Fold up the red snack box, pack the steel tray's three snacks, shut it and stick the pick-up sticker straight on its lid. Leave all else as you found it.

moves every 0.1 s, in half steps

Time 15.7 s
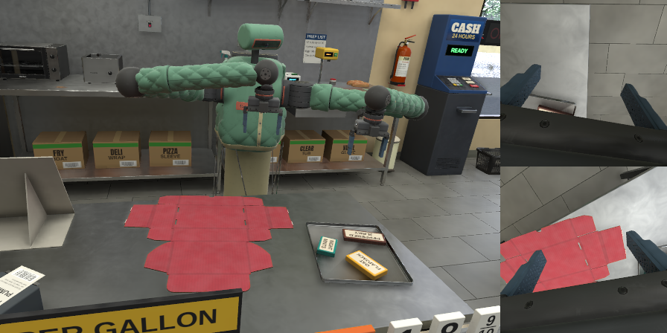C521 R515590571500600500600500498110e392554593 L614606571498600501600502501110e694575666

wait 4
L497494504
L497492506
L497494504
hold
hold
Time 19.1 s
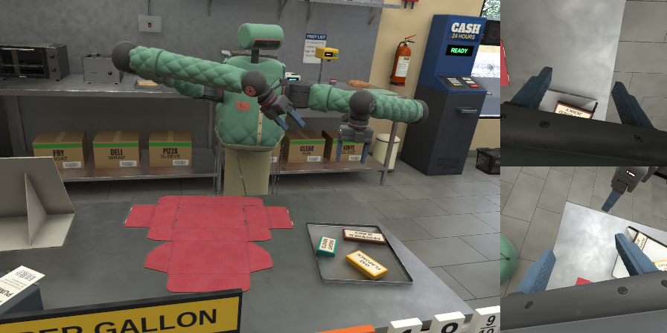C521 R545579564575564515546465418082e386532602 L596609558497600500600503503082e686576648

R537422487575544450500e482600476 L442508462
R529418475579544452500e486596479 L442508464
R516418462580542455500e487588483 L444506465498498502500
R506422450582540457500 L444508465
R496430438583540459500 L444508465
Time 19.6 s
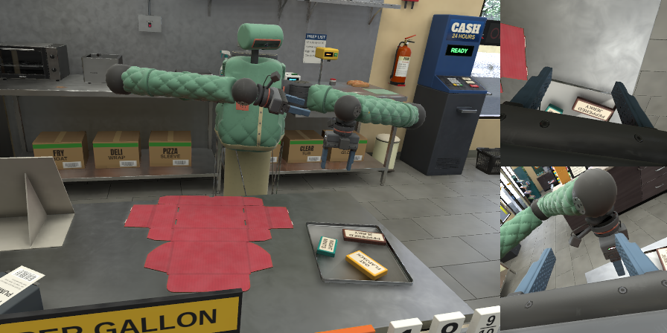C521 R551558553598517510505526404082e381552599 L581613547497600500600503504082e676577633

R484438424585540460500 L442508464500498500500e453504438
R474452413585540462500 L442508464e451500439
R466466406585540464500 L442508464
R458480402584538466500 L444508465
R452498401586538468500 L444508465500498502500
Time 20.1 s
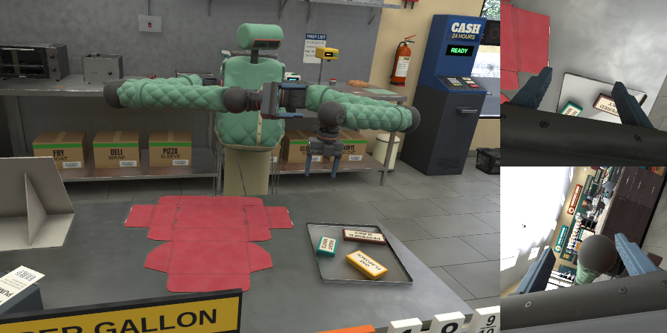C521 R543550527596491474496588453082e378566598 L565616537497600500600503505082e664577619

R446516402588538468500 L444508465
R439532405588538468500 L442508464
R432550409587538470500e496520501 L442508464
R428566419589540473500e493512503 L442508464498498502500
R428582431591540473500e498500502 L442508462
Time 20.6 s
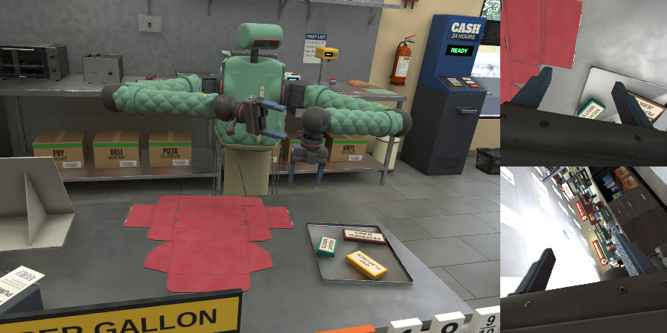C521 R526564502578505438519593532082e374569600 L550619526495600500600505507082e651579607

R431592448586540476500e495494503 L444508465
R426604461588542478500e497490504 L444510465
R427608478587542480500 L444506465498498500500e437506459
R427618496587542484500 L444510465e434508461
R428612514586542486500 L442504462500498502500e430502460
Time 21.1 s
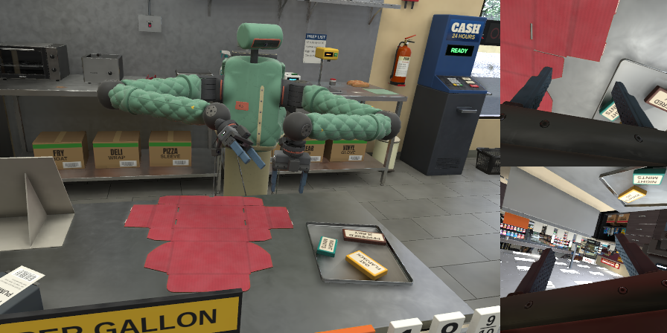C521 R507594495556549433555538574082e371567602 L535622515495600500600505508082e636579597

R427616530585542490500 L444510465
R426614545587542495500e500512500 L444508465
R423602558584544500500 L446510465
R421592572580546506500 L449520468498498502500
R410584572573546514500e500508498 L457528471
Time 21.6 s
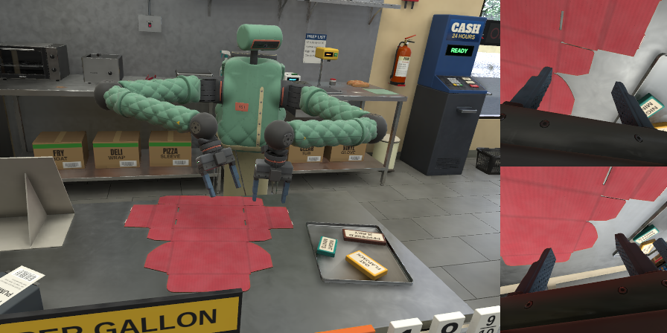C521 R485623509535588469584484551082e367569605 L520627505494600499599506509082e621581589

R395572559560546526500e502494498 L467538479
R391558546547544532500e507488495 L480540488
R401544540537540532500e509492494 L491540494
R420526533527532528500e509492494 L498528498
R442516525518522522500 L500522502
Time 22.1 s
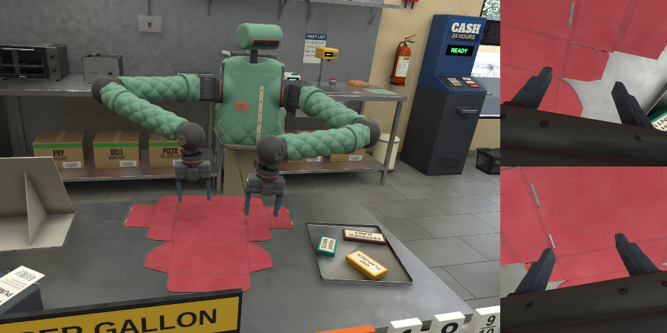C521 R459637520505600497599496513082e364565607 L516637502494600499599506509082e615586587

R466506516511512514500 L502510502
R486500508
hold
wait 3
R504494503 L504498501
R506494503 L506498501
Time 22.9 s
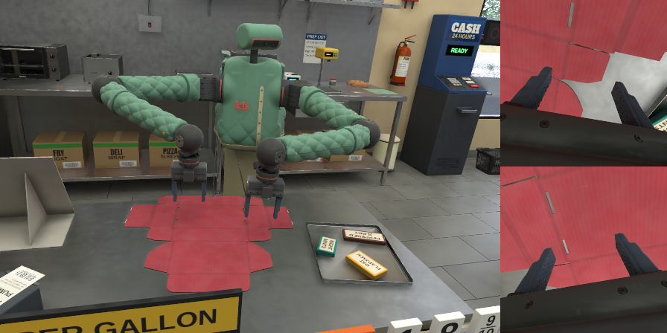C521 R456638521500600500600500509082e364564607 L516639502494600499599506509082e615587587

hold
hold
R502496502 L502496502
hold
R502504502 L502508502
R504522503 L503528505
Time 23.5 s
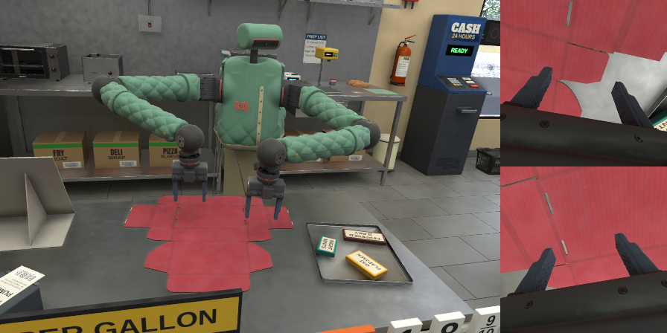C521 R457639521500600500600500509082e364564607 L516640502494600499599506509082e615587587

R503542505 L503548505
R503558505500502500500e515530487 L503560505
R504556503e517530485 L501558504e484530497
R504540503 L501542504e484522497
R501528504 L498518502
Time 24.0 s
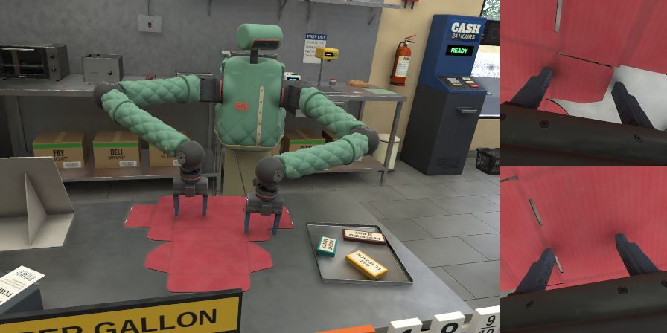C521 R457652522500600500600500508082e365569606 L517654503494600499599506509082e615593588

R501526504 L491506502
R502522502 L487502502
R502522500 L485502501
R502526502 L488502500
hold
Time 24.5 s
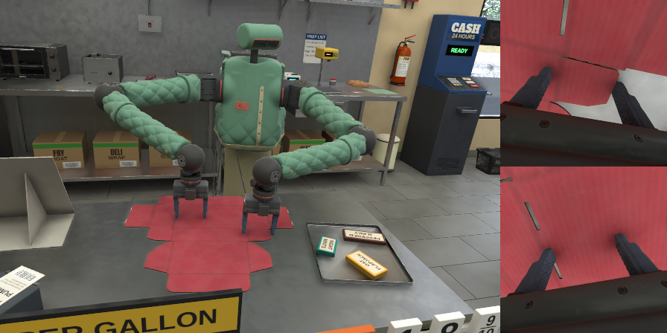C521 R457654522500600500600500508082e366572606 L515654503495600499599505509083e613594587

L492496500
R502528500 L492486500
L490472500
L485460501
L476452499
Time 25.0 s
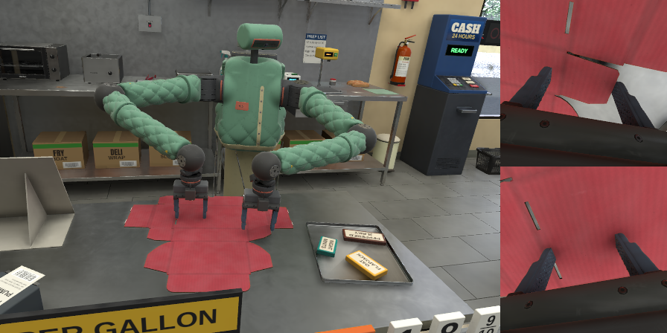C521 R457654522500600500600500508082e366572605 L514649502495600499599505509083e612592586

L462444499
L445444497e452476483
L433456499
L423472497
L417490496
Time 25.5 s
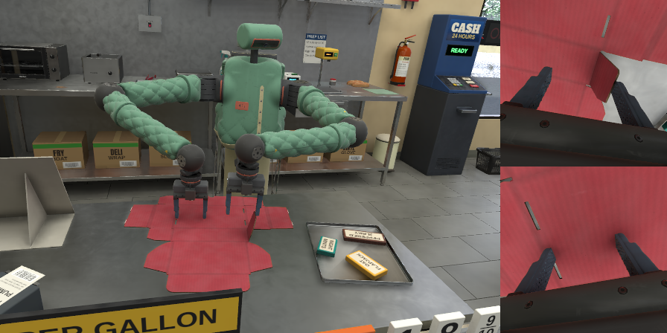C521 R457654522500600500600500508082e366572605 L501636501496600499600504509083e601585582

L421512497500500510500
L427532496498500520500
L444548497499500528500e485554503
L466560497497500534500
L480548498496500532500
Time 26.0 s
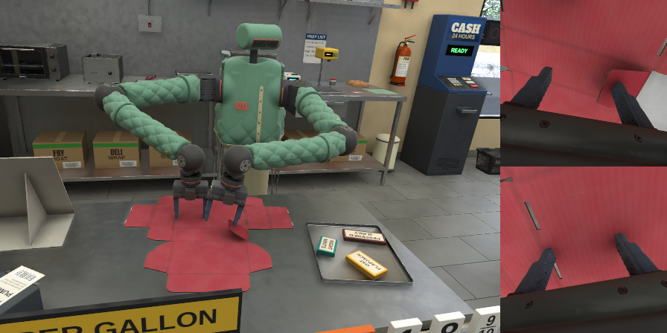C521 R457654522500600500600500508082e367572605 L484646500477597498597523508082e593594581

L487534502498500522500
L491524502500500512500
hold
L501496504500500500500
L507476507501500494500
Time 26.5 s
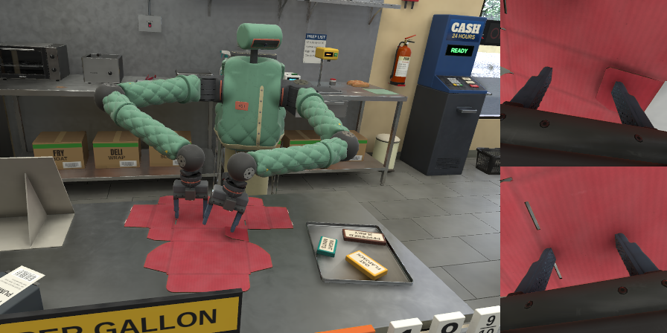C521 R457654522500600500600500508082e366572605 L483649500472596497595529508082e596600583

L518458522501500486500
L531446541500500478500e509454496
L549456561503498474500e523454498
L565480576503498474500e547468509
L583500573502500480500
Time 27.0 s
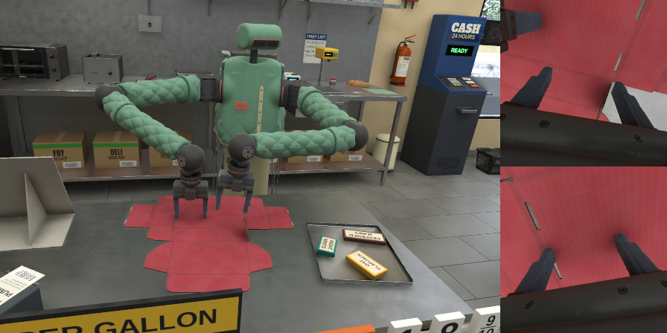C521 R457654522500600500600500508082e366572605 L494640515492600498599508509082e603589583

L599508558
L607514545
L606516539e590510538
L603522535
L600528530
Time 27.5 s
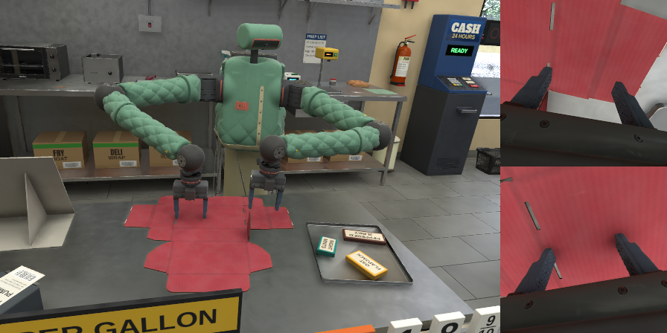C521 R457654522500600500600500508082e366572605 L522645526494600498599506509082e629590594

L591536522
L573538514
L544536507e523514517
L518532503
L498520500
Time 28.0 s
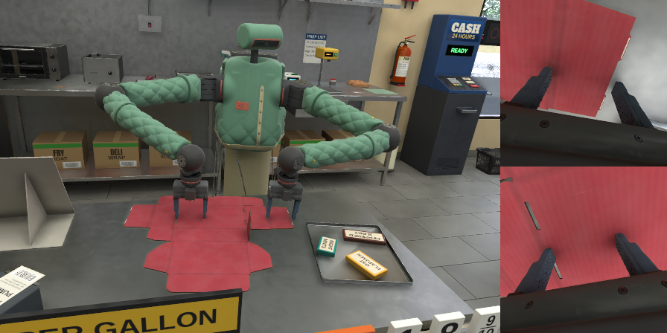C521 R457654522500600500600500508082e366572605 L535654529494600499599506509082e642595602

L490508500
L484502499
L482502499
L484502499
hold
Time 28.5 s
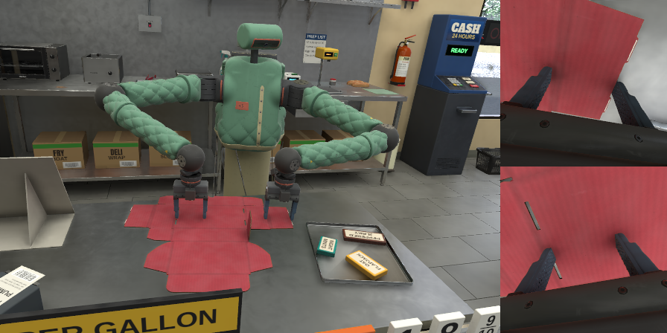C521 R457654522500600500600500508082e366572605 L534655528496600499599505509083e640595600

L490496500
L490488500
L490476500
L488464500
L484454501
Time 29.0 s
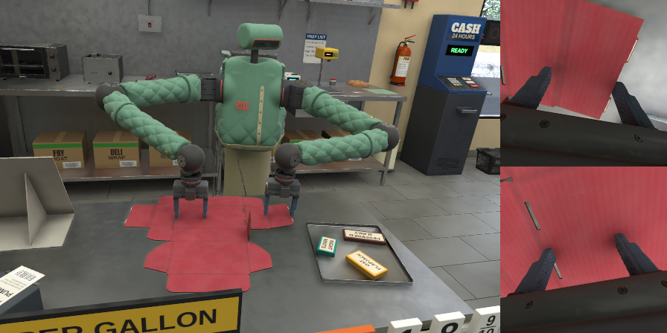C521 R457654522500600500600500508082e366572605 L533650528495600499599505509083e640594600

L478450500
L474448499e482478486
L472452499
L467460500
L465474499
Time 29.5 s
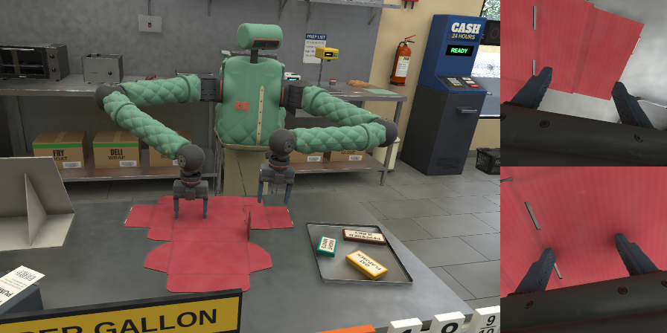C521 R457654522500600500600500508082e366572605 L526638528494600499599506509082e636588597

L486482499500500502500
L516490501499500504500
L540508504498500508500
L552532504500500510500
L546550505500500510500
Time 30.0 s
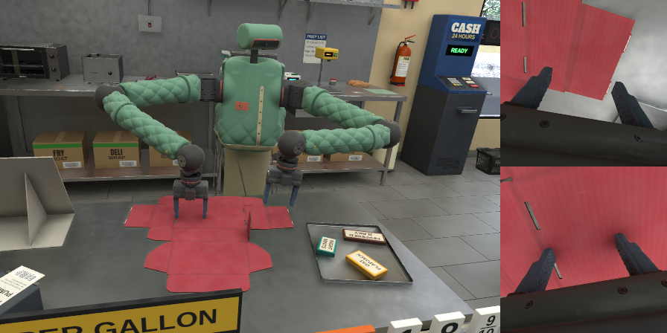C521 R457654522500600500600500508082e366572605 L533641528488599498599512509082e641590601

L528558503500500510500
L512552502498500508500e512528513
L502544500499500506500
L492524500499500504500
L482502500
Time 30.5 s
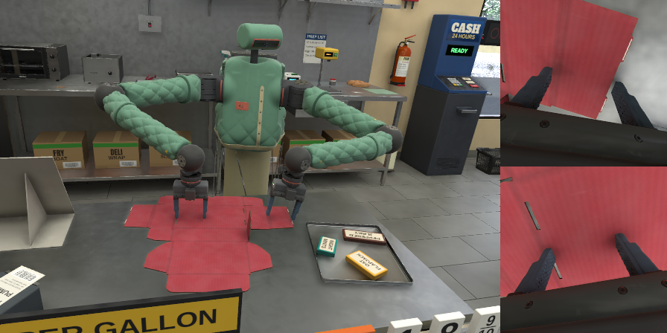C521 R457654522500600500600500508082e366572605 L535653529483598498598517509082e646597605

L480478498499500504500
L484464499498500508500
L480450498499500514500
L474434499498502520500
L462424499498502520500
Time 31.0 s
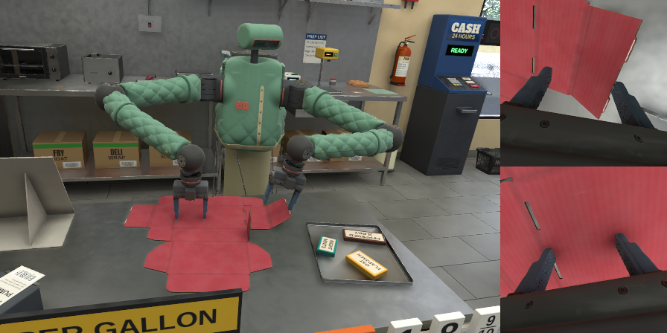C521 R457654522500600500600500508082e366572605 L530640528473596497596527509083e646596605

L452420497498500512500e477482481
L438422496499500506500e458470467
L423430495e445470461
L437450498e451484468
L469476500
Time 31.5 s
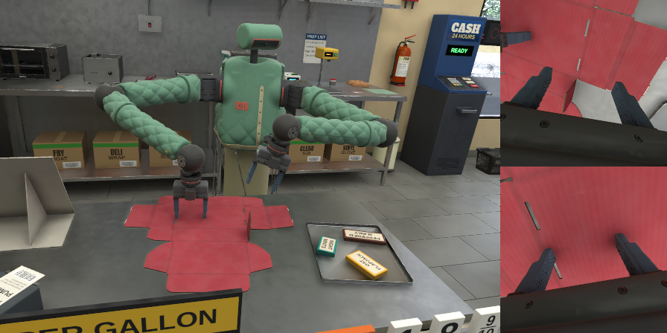C521 R457654522500600500600500508082e366572605 L515623527469595497595531508082e636588597

hold
hold
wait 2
L500500502
L498500502
hold
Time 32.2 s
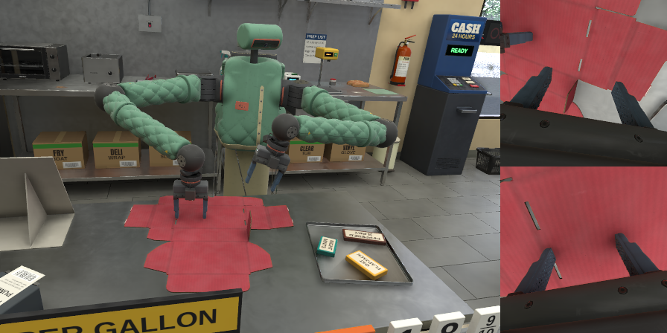C521 R457654522500600500600500508082e366572605 L514623527469595497595531508082e636588597

hold
hold
L462486497
L422474495
L401474495
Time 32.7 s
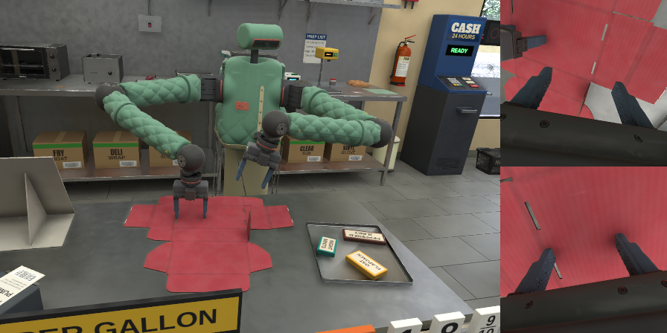C521 R457654522500600500600500508082e366572605 L506621526469595497595531508082e629588593

L402482493e416490461
L423492495e430492470
L449496498
L491488502498500498500
L529474506499500494500
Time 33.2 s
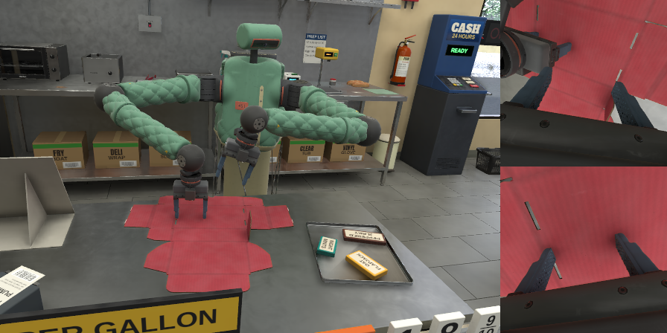C521 R457654522500600500600500508082e366572605 L491618525471596497595529508082e615585587

L555466521500500490500
L565472543500500488500
L553496574502500488500e545488519
L536522599502500488500
L527538609502500488500
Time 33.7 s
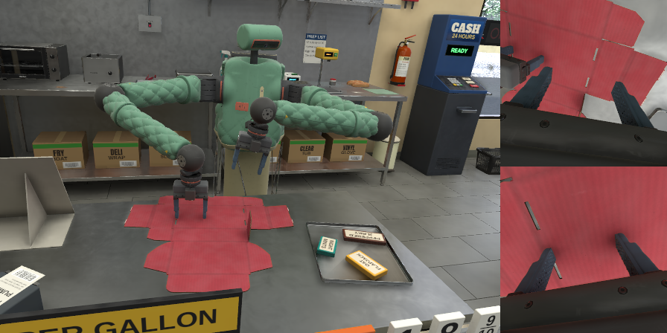C521 R457654522500600500600500508082e366572605 L503616540480598497598520509082e627580592

L524546605502500490500
L525566578502500490500
L525588550502500490500e516534511
L522602523502500490500e509538508
L519602506502500490500e499544504
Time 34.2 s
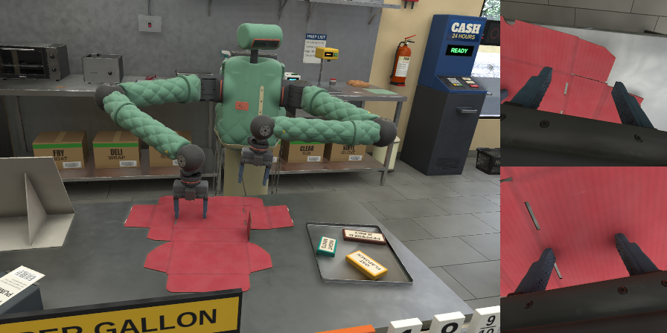C521 R457654522500600500600500508082e366572605 L509639558490600498599510509082e634587596

L516594499502500492500e499544504
L513578498501500494500
L506554499
L500534500
L494514501
